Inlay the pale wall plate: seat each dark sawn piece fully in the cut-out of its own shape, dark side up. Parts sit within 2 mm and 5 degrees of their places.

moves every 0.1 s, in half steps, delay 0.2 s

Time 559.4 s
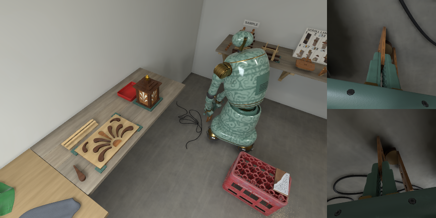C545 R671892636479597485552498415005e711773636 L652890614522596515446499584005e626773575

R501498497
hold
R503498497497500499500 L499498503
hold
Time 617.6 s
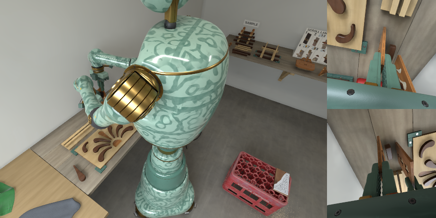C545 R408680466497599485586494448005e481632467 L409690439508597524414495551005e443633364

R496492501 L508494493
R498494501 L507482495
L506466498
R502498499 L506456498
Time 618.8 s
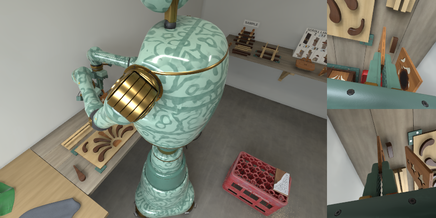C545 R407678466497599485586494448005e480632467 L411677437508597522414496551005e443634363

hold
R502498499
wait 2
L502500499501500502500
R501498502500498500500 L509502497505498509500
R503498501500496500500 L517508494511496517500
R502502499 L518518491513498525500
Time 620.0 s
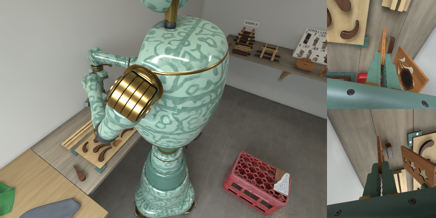C545 R408679466498599485586494450005e480632467 L415682436489594533417473548005e449642353

R506518498 L512542491519500534500
R506514498501500502500 L511538494517500530500
R506512498 L507534495516500526500
R503508497 L503526497511500519500
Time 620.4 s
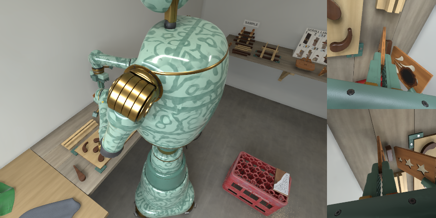C545 R409683466498599485586494450005e481632467 L417691434467583545426448542005e456648341

R503504497 L504518499509500514500
R505502496 L500510500505500509500
R508500497 L500504500
R509500497
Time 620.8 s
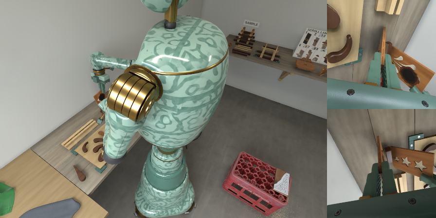C545 R409685465497599485586495450005e482634467 L418695434457574552433435537005e460650335

R511500494
R511500494
R511498494
R509498495
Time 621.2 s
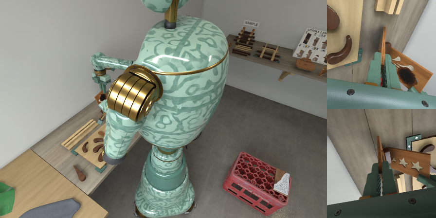C545 R411685464497599485587495450005e484635467 L418696434457573552434435537005e460650335

R509498495
R507498495
R506498498499500498500
R504492499 L502500499
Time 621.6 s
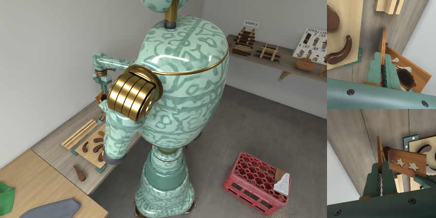C545 R413685463497599485586496450005e486636467 L418696434457573552434435537005e460650335

R500488500 L505500496
R496482501 L511500494
R493478505 L514500491
R491476505 L516500492
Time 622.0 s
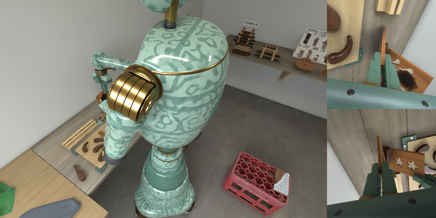C545 R413683463498599485586494450005e486636467 L418696434456573552434435537005e460650334

R489480506 L518500491
R489484506 L518500491
R491488505 L517500489
L516500490
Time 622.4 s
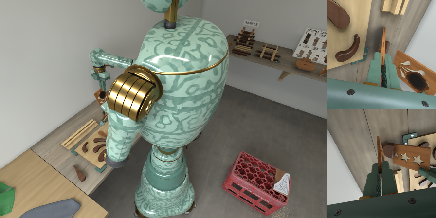C545 R411679464498599485586494450005e483635467 L422696432456573552434435537005e462651333

L514500491
L514500493
L512496493497500499500
L507484495495502493500
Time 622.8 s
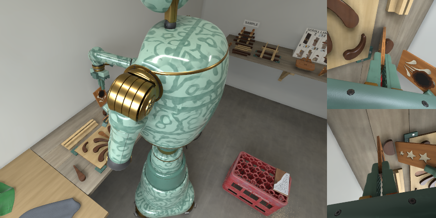C545 R410678465498599485586494450005e482634467 L425696430456573552434435537005e465651330

R500498500 L498470501494500489500
L488452507489500483500
L483440513487500477500
L481438513487500475500
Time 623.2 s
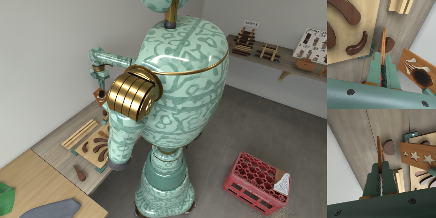C545 R410678465498599485586494450005e482634467 L425692429461578549431440539005e465651330

L481444513487500477500
L488464509491500486500
hold
L500498500500500500500
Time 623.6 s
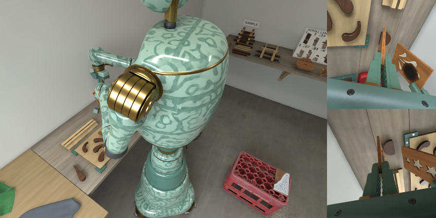C545 R410678465498599485586494450005e482633467 L421680432475587542422456545005e460649341

hold
hold
R499500496 L495500493
R498500488 L489498487499500498500
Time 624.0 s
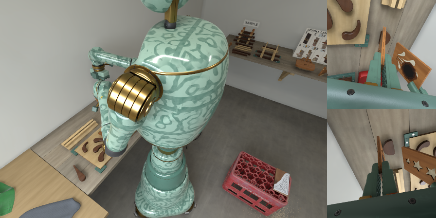C545 R410678465498599485586494450005e482633467 L421679432475588541422457545005e459649343

R494498479499500503500 L477496479498500494500
R489496470 L467494469497500491500
R486496461497500503500 L454490457494500489500
R482492451498502505500 L442488447493500488500
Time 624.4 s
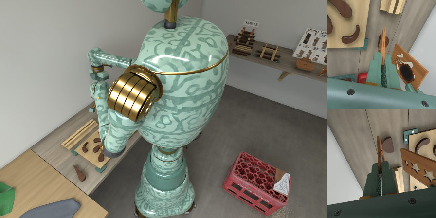C545 R409678462497599485587495450005e482634466 L418679429478589540421459546005e458648341

R481490441496502506500 L433484439492502484500
R479488435496500506500 L426482431491502482500
R476490434495500504500 L423484428491500482500
R476494434495502504500 L423488428491500482500
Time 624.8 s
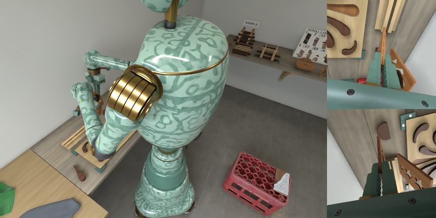C545 R405676451493598482586497449005e480634462 L405676417488593536418470548005e450645338

R478502434496502506500 L423496430491500482500
R478510434496500506500 L423504430491500482500
R480518439498500505500 L430514436492500484500e460466500
R481522447498502505500 L436520442493500486500e466470506
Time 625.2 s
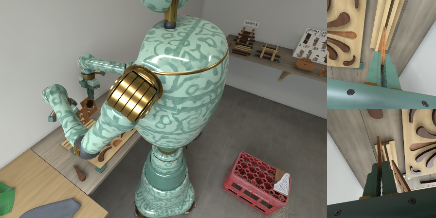C545 R400676437490597479586498449005e477632455 L389675402501596529415485550005e438639334

R486522456 L449522455494500489500e471472508
R490520466497500503500 L461520463495500493500
R491514476 L474514475496500495500
R495510487 L486510484
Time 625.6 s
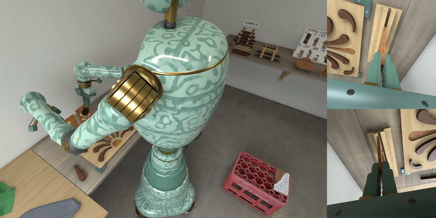C545 R396681426488597478586499448005e474631450 L376679391511596525414496551005e430632335

R498504494 L493502494
hold
hold
R502498499
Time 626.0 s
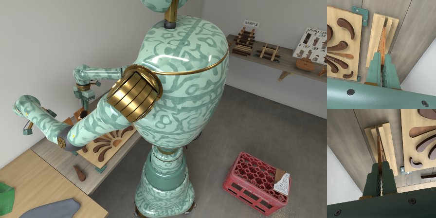C545 R395683424487596477586499448005e473630448 L373681388512596523414499551005e427629336

hold
R502502499 L501504502
R504508501 L501508504499502498500
R503510501 L501510504
R502510499 L501510502
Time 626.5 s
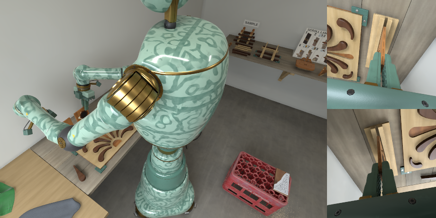C545 R395683424487596477586499448005e473630448 L373682388513596523414499551005e427629336

R500508500 L502510499
R501510497 L501510497
R500510500 L502510499
R502510499 L500510500
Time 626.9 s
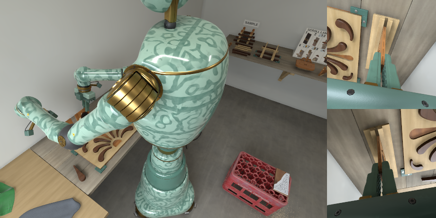C545 R395686424487596477586499448005e474631448 L373684389513596523414499552005e427629337

R500510500 L500512500
R500510500 L502510499
R500508500 L502508499
R502508499 L502508499
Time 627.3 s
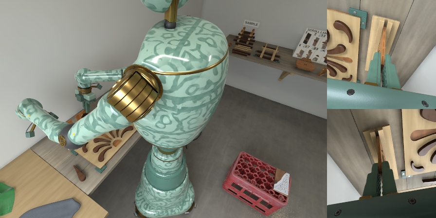C545 R395688424487596477586499448005e473631448 L373687389513596523414499552005e427629338

R502508499 L502508499
R502506499 L501506502
R500502500 L501504502
hold
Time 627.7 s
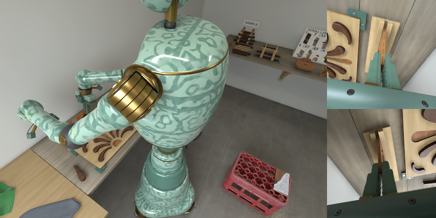C545 R396690424487596477586499448005e473630447 L373688389513596523414499552005e428629338

R500498500 L500500500
hold
hold
hold
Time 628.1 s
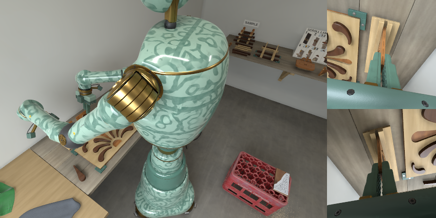C545 R395690424487596477586499448005e473630447 L373688389513596523414500552005e427628338

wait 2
R501500502500502500540 L503500501500500500540
R501500502500502500540 L503500501500500500540
R502500499500500500540 L502500499502500499540
R502498499500500500520 L502498499502500499527
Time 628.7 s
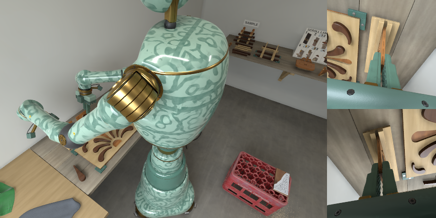C545 R395690424487596477585499448019e473630447 L373688389513597523414500552007e427629338

hold
L500498500
R500496500 L500496500
R500490500 L500488500
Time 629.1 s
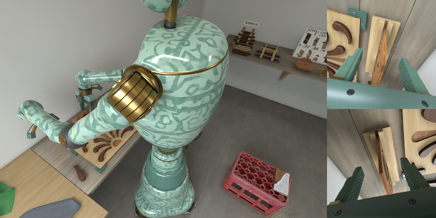C545 R396690424487596477585499448065e474631448 L373688389514596523414500552065e428629338

R500478500 L500478500
R502464499 L502464499
R502450499 L502448499
R504440499 L503438497
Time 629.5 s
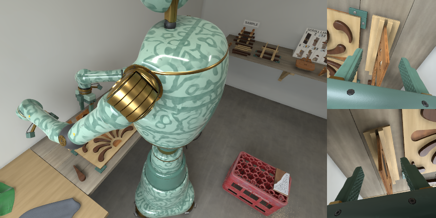C545 R395688424487596477585499448065e474631448 L373686389514596523414500552065e427629338

R511436494 L509438495
R520440486 L519442489
R531450480 L533450479
R544460473 L545458473500500500500
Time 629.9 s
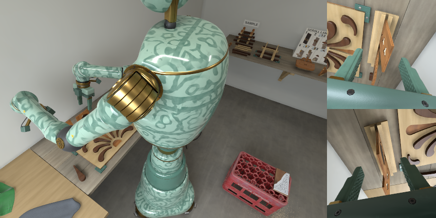C545 R396676423487596477585499448065e474631448 L374674388513596523414499552065e427628334

R550468469 L551470471
R549480471 L549480471
R539490477e522516501 L539488477
R521496488 L521496488
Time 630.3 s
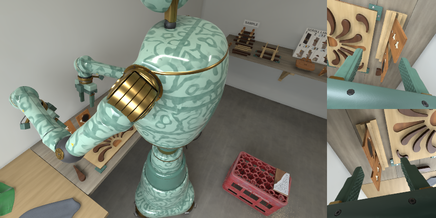C545 R404667418486596477585500448065e479636445 L382665383512596524414498551065e430631325

hold
hold
hold
R505500502504496499500 L504504492495502504500
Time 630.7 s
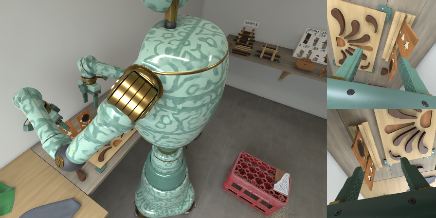C545 R410666416487597477585500448065e482638445 L387664380513596523414499551065e431632319

R510502509508490499500 L507510485490504508500
R513506517513484500500 L511518477485506512500
R512512521516476503520 L512526470480506516540e521516488
R511516526517470506500 L517530464476506522540
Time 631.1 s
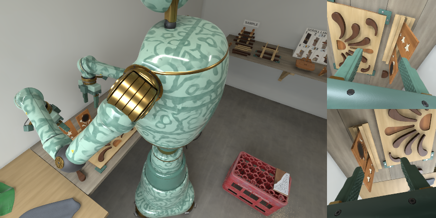C545 R410666416488597480587500451065e482638445 L388665378511597520415499553065e432632318

R511516526518468508500 L520532461474508522528
R510516526519468510500 L520530461472508523500
R505516526519468512500 L520528463473508525500
R504516524519468512500 L520526463471508526500
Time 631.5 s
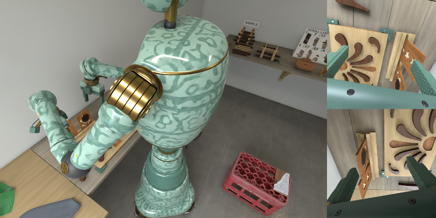C545 R413669421487599489595509470085e483639449 L391671371497600504418496557110e437635315

R504514524520470514500 L521524465470508524500
R502514523520470514500 L521520465470508524500
R500514523520470514500 L524518466470506522500
R499512522521470516500 L524516466470506522500
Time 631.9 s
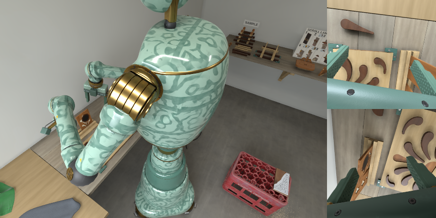C545 R414672426479598499598520494085e487640456 L395677364479597484422493563110e442638310

R499510522521470516500 L524514468472506521500
R499510522521470516500 L524510468470506522500
R497510522521470516500 L526508471470508522500
R497510520521472516500 L523504477473508520500
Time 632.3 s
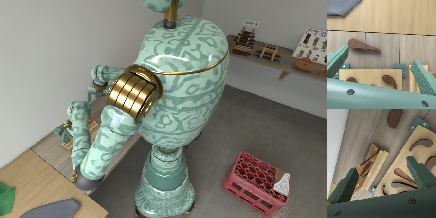C545 R414675431468594508593530520085e490640464 L400681356463586466426495567110e447640308

R497508520521472516500 L520500480478506516500
R497508520521470518500 L515500484483504513500
R497508520521470516500 L511498490489502510500
R496508518521472516500
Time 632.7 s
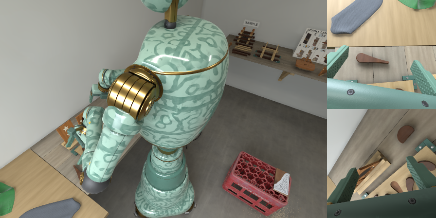C545 R413677435455588514583535544085e493639472 L404682351449572453430498571110e452642307

R496508518521472516500
R496506518521470516500
R496506518520470514500
R497506516518470515500
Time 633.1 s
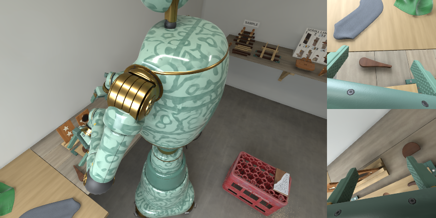C545 R412679439442580516566536566085e496637480 L406682350446567450431498572110e454643307

R497506516518468515500
R497504516520468514500
R497504514519468512500
R497504514517466511500
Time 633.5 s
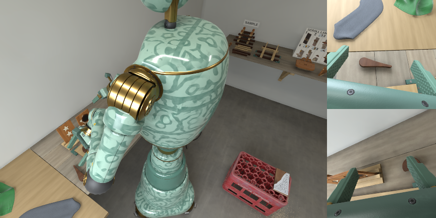C545 R411680443430571512546531583085e499633488 L406682350446567450431498572110e454643307

R497504514517466511500
R497506516516466509500
R498504513515466507500
R498502511515464507500
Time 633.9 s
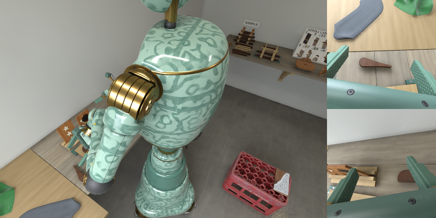C545 R410681446423563503521522595085e501628494 L406682350446567450431498572110e454643307

R500504511515464505500
R500504513515464505500
R500502511512464504500
R502502512511462502500
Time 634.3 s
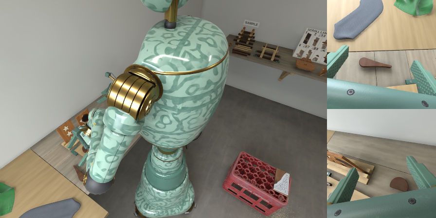C545 R410683449420560489495511599085e501621500 L406682350446567450431498572110e454643307

R502502510511462500500
R502504510508462499500
R503502508508462497500
R503502509508460497500
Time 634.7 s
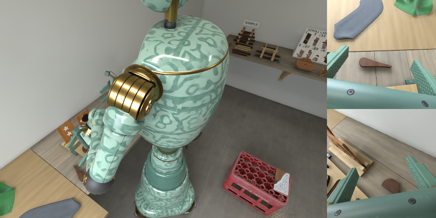C545 R410683451424559473468502595085e499614505 L406682350446567450431498572110e454643307

R503500509507460495500
R505500509504462494500
R507500508504462494500
R508500510504460494500
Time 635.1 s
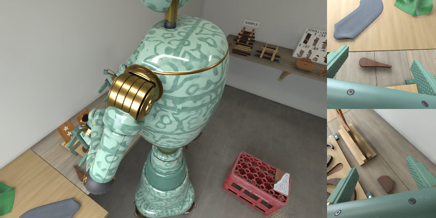C545 R411684453435562456443499582085e493604507 L406682350446567450431498572110e454643307

R507498508504460492500
R507496508502464493500
R508496505501470496500
R508498504499478498500
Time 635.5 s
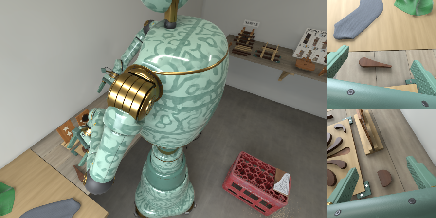C545 R412684455453566441422499562085e485596505 L406682350446567450431498572110e454643307

R504498501500484500500
R502498499500492500500
hold
hold
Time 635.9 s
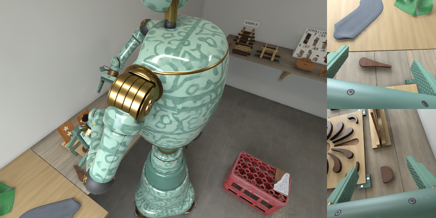C545 R413683456465566434412501548085e482595503 L406682350446567450431498572110e454643307

R500500500
R500510500e508522504 L502510499e524522506
R501528497e519550510 L502526499e543548514
R502544499e523572511 L502542499499500498500e549564518
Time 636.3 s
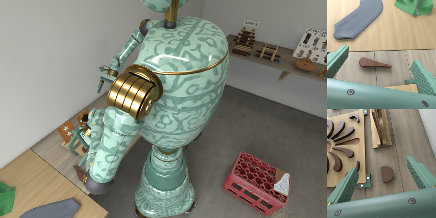C545 R413683456465566434412501547085e482595503 L406682350446567450431498572110e454643307

R502552499e522582507 L500552500e545564518
R501550502e519574506 L502550499e538558516
R500542500e515564505 L502542499e533554514
R500538500e513558506 L502538499e531552514
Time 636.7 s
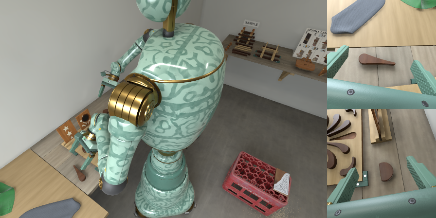C545 R414693456466566434412501547085e486608504 L406692350447568450430499572110e463655310

R502538499e514562508 L500538500e534554517
R501530497e517558511 L501530502e538556522
R500512500e516542509 Le539540524
hold
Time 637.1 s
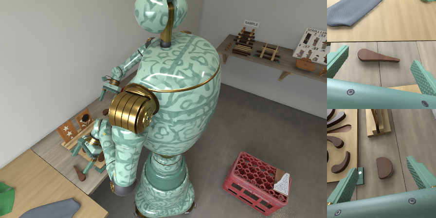C545 R413702456465566434412501547085e489621506 L406700350447568450430498572110e470666313

hold
hold
hold
L500502500
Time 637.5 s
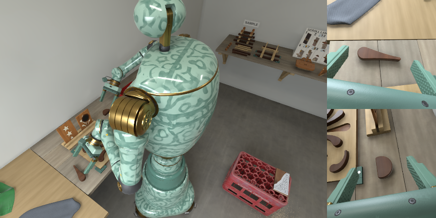C545 R413702456465566434412501547085e491626507 L406701350446568450430498572110e475671316

Re492490501
Re482474502
Re475466501
Re471466498
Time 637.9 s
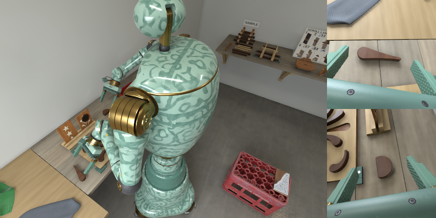C545 R414702456465566434412501547085e490626507 L406701350446568450430498572110e475671316

Re471468496
Re473470495
R500498500e472470493
Re473472491
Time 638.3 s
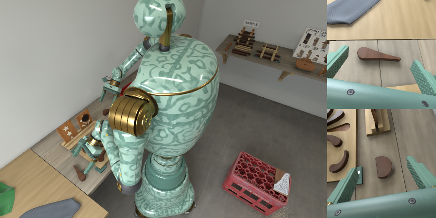C545 R413702456465566434412501547085e485619507 L406701350446568450430498572110e475671316

Re478478491
hold
hold
hold
